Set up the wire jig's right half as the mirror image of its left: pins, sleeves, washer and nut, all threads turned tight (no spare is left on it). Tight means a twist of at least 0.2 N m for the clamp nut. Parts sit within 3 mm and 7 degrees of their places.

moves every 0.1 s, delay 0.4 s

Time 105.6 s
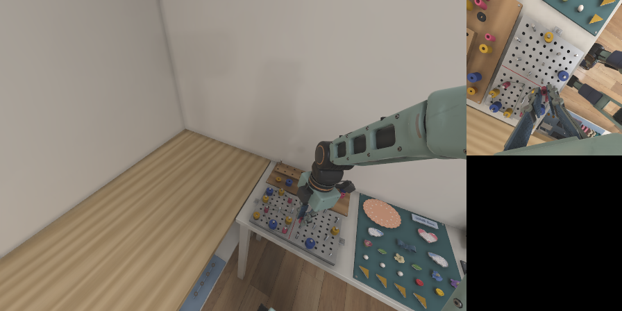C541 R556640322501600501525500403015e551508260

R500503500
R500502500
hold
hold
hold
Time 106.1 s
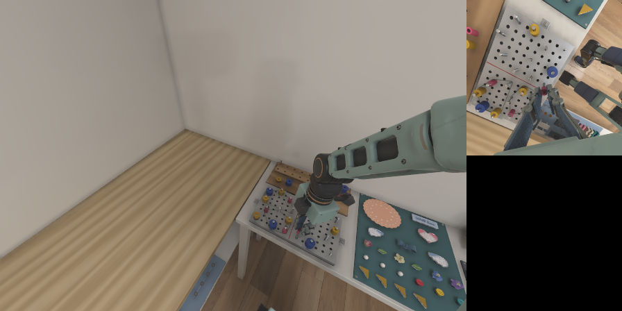C541 R554643318500600500524500403015e551508259

hold
R501500501
R501502501
R500505500
R500506500
R500505500
R500505500
R500506500
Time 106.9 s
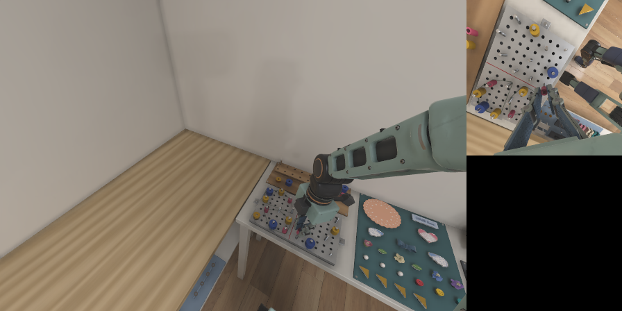C541 R554644318500600500524500403015e551508260

R500506500
R500506500
R500505500
R500505500
R500506500
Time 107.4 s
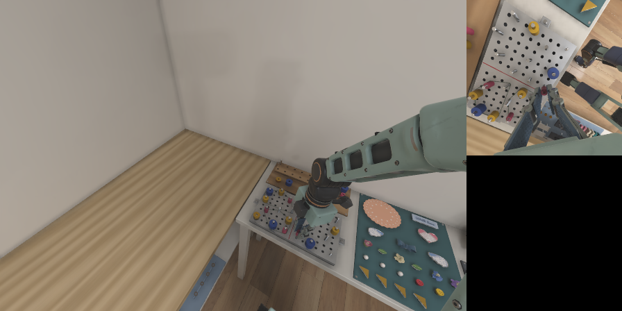C541 R554647318500600500524500403015e552509262

R500506500
R500506500
R500506500
R500505500
R500503500
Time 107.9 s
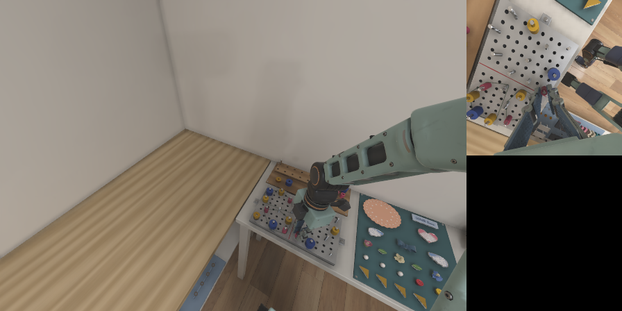C541 R554650318500600500524500403015e552510265

hold
hold
R500500500500500500512
hold
hold
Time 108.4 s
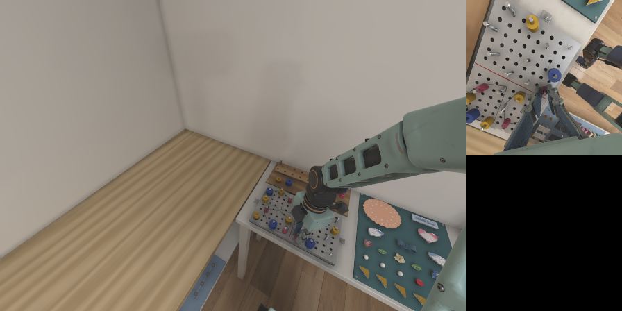C541 R554652318500600500524500403015e553511267

hold
hold
hold
R500486500
R502472502
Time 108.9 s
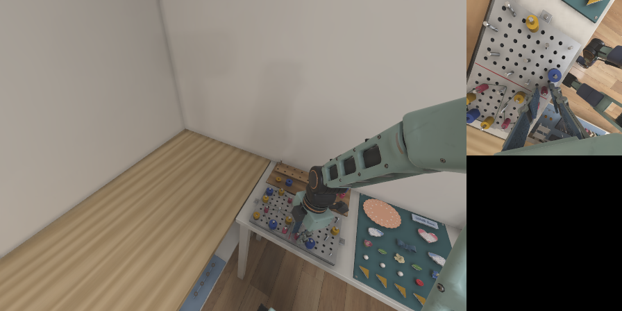C541 R554652318500600500524500403027e553511267

R512468514500502500500
R523474529500504500500
R531485539500505500500
R534495542500505500500
R535502545500506500500e521519532
R535506545500506500500e522523533
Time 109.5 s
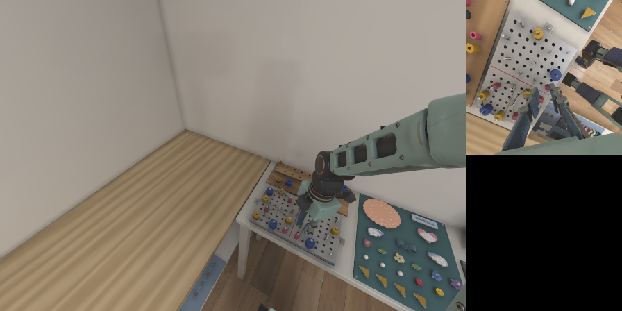C541 R559640324500600500521500402027e553509262

R535509544501505499500e520525533
R534512542501505499500
R530513537501505499500
R525514531501504500500
R517513523
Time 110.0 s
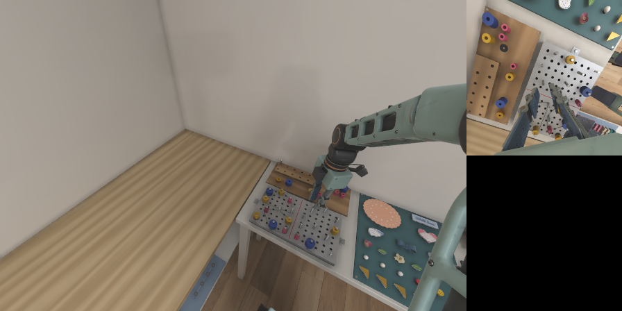C541 R578641348499600499511499401027e563520278

R511512514501502499500
R505509506
R501506503
R500504501
hold
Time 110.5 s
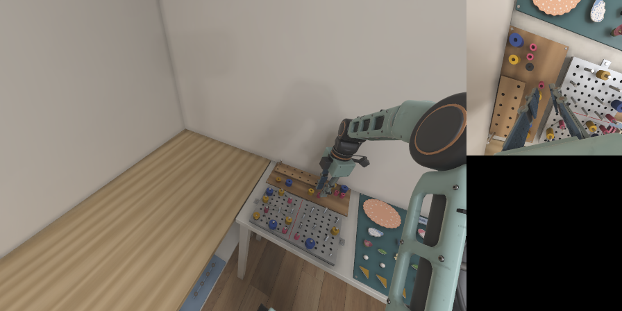C541 R590649363500600499504499400027e569533291

hold
hold
R500507500
R500513500
R500512500
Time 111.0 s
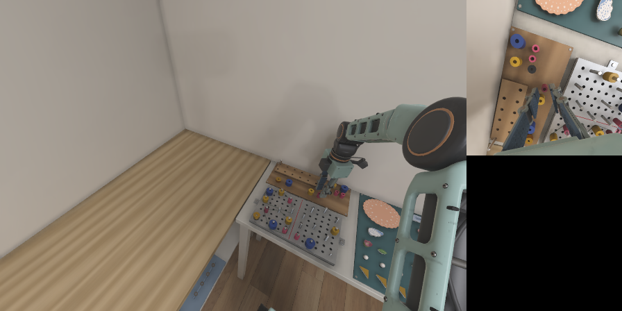C541 R590650363500600500504500400027e570534292

R500506500
R500503500
hold
hold
R499500500500500500482
